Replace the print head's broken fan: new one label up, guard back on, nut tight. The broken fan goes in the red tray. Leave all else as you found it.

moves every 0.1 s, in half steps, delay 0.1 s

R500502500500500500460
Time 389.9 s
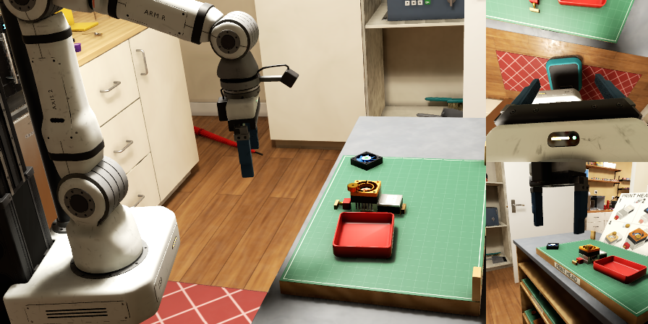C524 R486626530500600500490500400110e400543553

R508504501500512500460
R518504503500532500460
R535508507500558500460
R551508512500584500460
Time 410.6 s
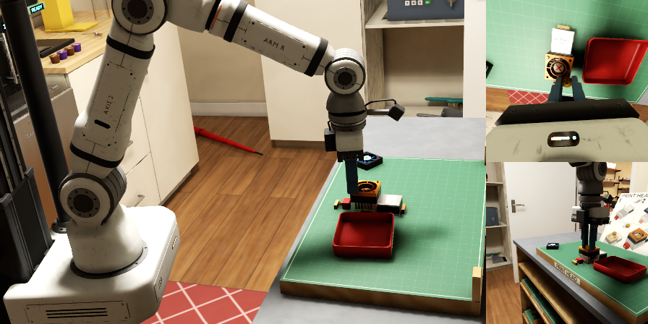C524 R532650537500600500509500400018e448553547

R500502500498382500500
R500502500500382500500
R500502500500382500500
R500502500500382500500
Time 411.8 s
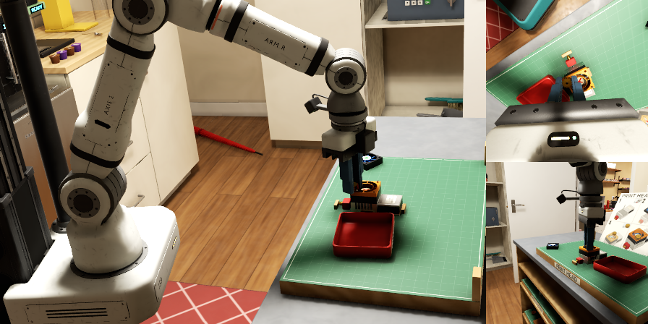C524 R532650537500600500553500585018e448553547

R500502500500470500500
hold
R500502500500508500500
R500502500500548500500
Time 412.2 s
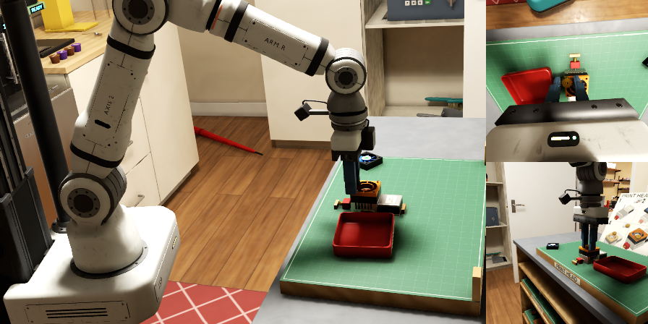C524 R532650537500600500533500595025e448553547

R500502500500590500500
R500502500500612500500
R500502500500618500500
R498502500500618498500
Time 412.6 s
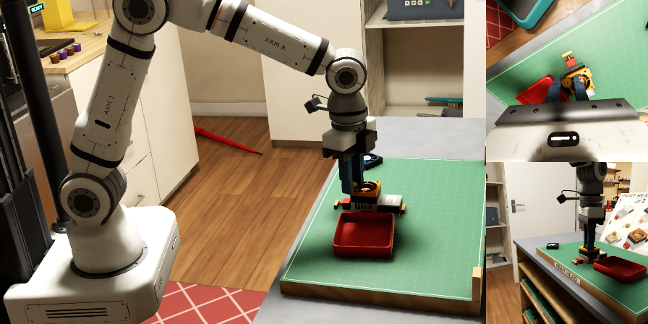C524 R532650537500600500581500558025e448553547

R498502500500618498500
R498502500500618500500
R500502500500618500500
R502502500500618500500
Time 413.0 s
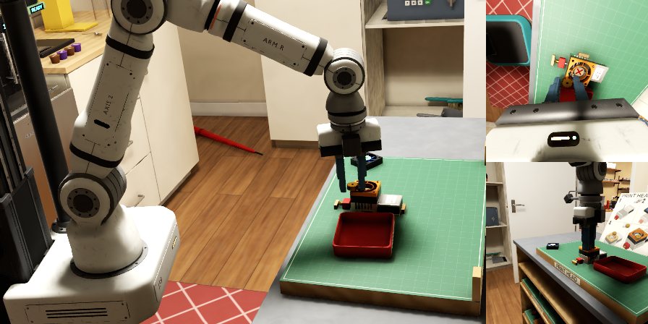C524 R532650537500600500598500478025e448553547

R500502502500618500500
R500502500500618500500
R500502500500618500500
R500502500500618500500
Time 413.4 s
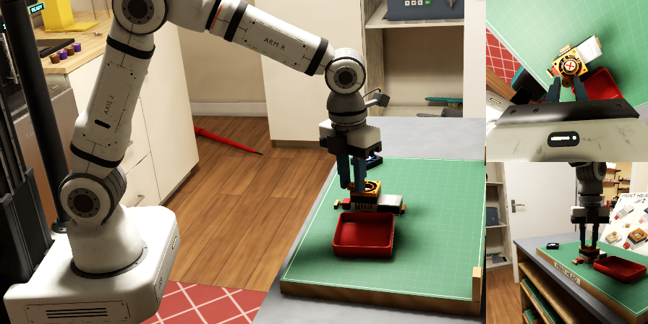C524 R532650537500600500549500413025e448553547

R500502500502618500500
R500502500500618498500
R498502500500618498500
R498502502500618500500
